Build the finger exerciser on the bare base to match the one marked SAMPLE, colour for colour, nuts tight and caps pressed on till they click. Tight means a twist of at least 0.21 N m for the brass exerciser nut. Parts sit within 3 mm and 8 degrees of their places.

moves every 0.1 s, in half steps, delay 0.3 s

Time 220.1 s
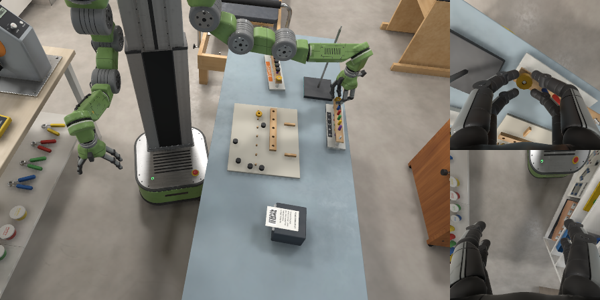C555 R396772420500600500598500518126t518426647i518574647m482574647r482426647e396733494 L647767515499600500548500412020t518518647i518482647m482482647r482518646e570701520

L497498501500390500500
L497498501500390500500
L496498502500390500500
L496496502500390500500
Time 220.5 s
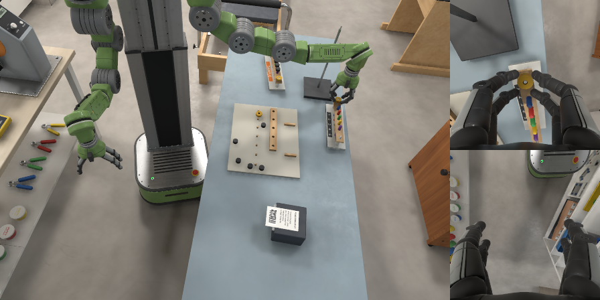C555 R395773420500600500598500518126t518426647i518574647m482574647r482426647e396733494 L647767515499600500599500486020t518518647i518482647m482482647r482518646e570704520

L497496501500390500500
L497498501500390500500
L497498501500390500500
L496498502500390500500
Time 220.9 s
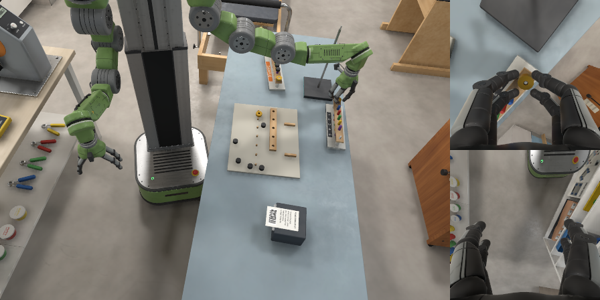C555 R395773420500600500598500518126t518426647i518574647m482574647r482426647e396733494 L647767515500600500584500555020t518518647i518482647m482482647r482518646e570705520

L497496501500390500500
L497498501500390500500
L499498502500390500500
L496498502500390500500
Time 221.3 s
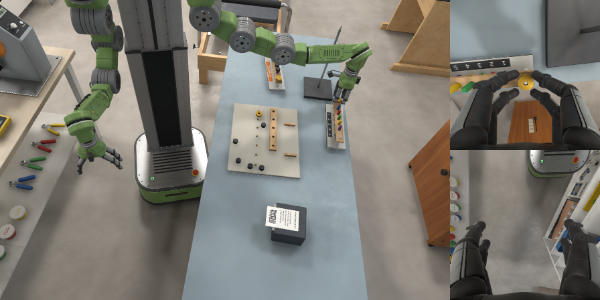C555 R395773420500600500598500518126t518426647i518574647m482574647r482426647e396733494 L647767515500600500507500600020t518518647i518482647m482482647r482518646e570707520

L496496502500388500500
L496498502500390500500
L497496501501390498500
L497498501500390500500t500497500i500503500m500503500r500498500
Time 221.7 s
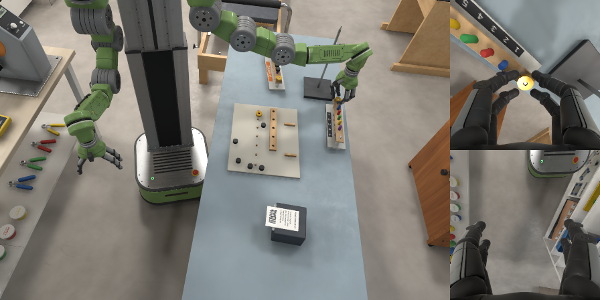C555 R395773420500600500598500518126t518426647i518574647m482574647r482426647e396733494 L647767515500600500439500579020t518518647i518482647m482482647r482518646e570707520

L497500501498390499500t500495500i500505500m500505500r500495500
L499502502499396497500t500495500i500505500
L496506502500434500500t500495500i500505500m500505500r500495500
L497502501500484500500t500495500i500505500m500505500r500495500
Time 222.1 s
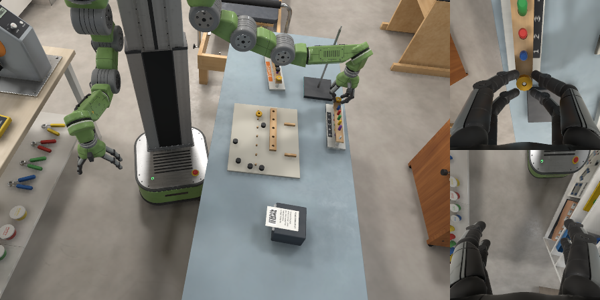C555 R395773420500600500598500518126t518426647i518574647m482574647r482426647e396733494 L647767515500600500400500510017t518517647i518484647m482483647r482517646e570707520

L497500501500544500500t500495500i500505500m500505500r500495500
L497500501500588500500t500495500i500506500m500500499r500501500
L497498501500608500500t500495500i500506500m500499500r500501500
L497498501500612500500t500497499i500505498m500505499r500494498
